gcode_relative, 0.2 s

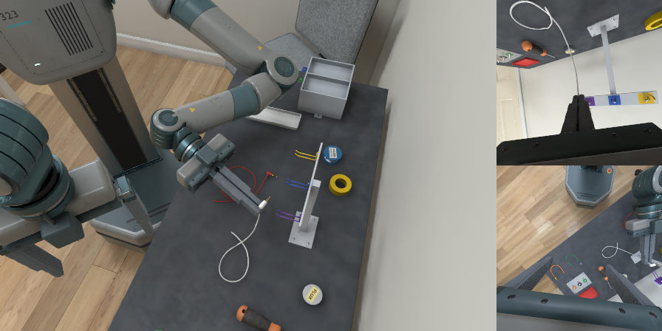R 705 -16 350, 0 0 -100, 0 100 0, 128. L 696 251 210, 90 38 -21, -39 92 0, 2. Camera 963 111 846, -48 23 -85, 45 89 -2

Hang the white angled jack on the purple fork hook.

T2 G91 G1 X1.2 Y1.1 Z0.6 A0.0 B0.0 C0.0 S0.3
